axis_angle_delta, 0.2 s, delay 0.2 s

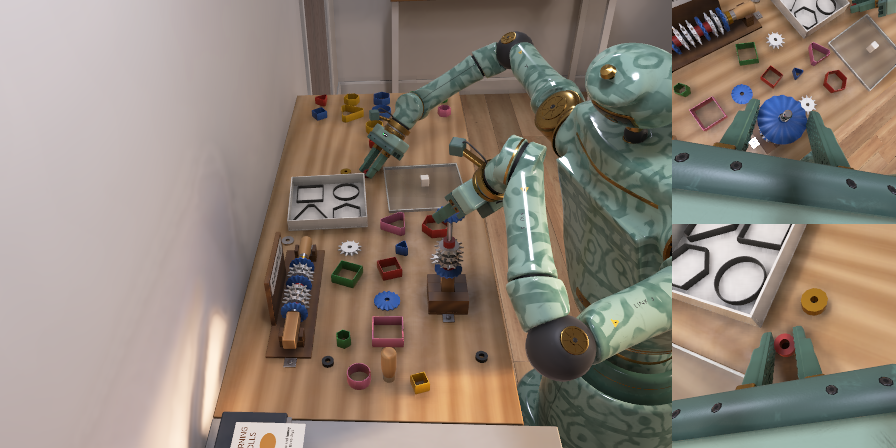R 482 -568 17, 68 22 -70, 32 -95 1, 22. L 448 -59 238, 29 -57 -77, -89 -46 1, 54. Base. Camera 818 816 937, -13 -78 -61, -97 22 -6

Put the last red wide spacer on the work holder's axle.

right position: 0.0 0.0 -0.1; gripper: 0.0
left position: -0.1 0.3 -3.2; rotation: -0.89 -0.46 -0.02 4.9; gripper: 4.4
base: 0.0 0.0 0.0
